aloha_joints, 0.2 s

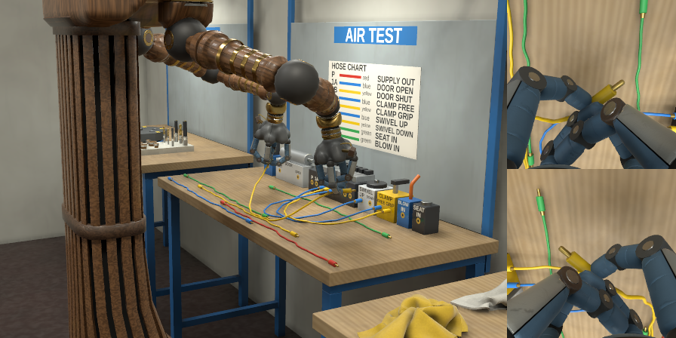R joints 80 80 -112 127 57 -79 -76, 523 -407 133, 15 -12 -98, -63 75 -18, 0, tips 0 35 115, 11 1 157, 0 -7 139, -11 1 157. L joints 33 75 -105 114 67 -97 -47, 548 109 130, 1 25 -97, 65 73 20, 0, tips 0 -35 115, 12 -2 157, 0 7 139, -12 -2 157. Torso joints 464. Base. Camera -643 -2087 628, 45 87 -20, 89 -46 0
[0.581, 1.301, -1.838, 1.993, 1.171, -1.693, -0.813, 0.00, 0.000, -0.035, 0.115, 0.012, -0.002, 0.157, 0.000, 0.007, 0.139, -0.012, -0.002, 0.157, 1.388, 1.393, -1.960, 2.219, 0.990, -1.382, -1.329, 0.00, 0.000, 0.035, 0.115, 0.011, 0.001, 0.157, 0.000, -0.007, 0.139, -0.011, 0.001, 0.157, 0.464, 0.000, 0.000, 0.000]

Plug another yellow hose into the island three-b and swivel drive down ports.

[0.457, 1.321, -1.836, 1.872, 1.176, -1.663, -0.963, 0.00, 0.000, -0.034, 0.121, 0.005, -0.002, 0.152, 0.000, 0.012, 0.132, -0.006, -0.002, 0.153, 1.320, 1.395, -1.961, 2.170, 0.995, -1.327, -1.457, 0.00, 0.000, 0.034, 0.120, 0.004, 0.001, 0.151, 0.000, -0.012, 0.131, -0.004, 0.001, 0.151, 0.464, 0.000, 0.000, 0.000]
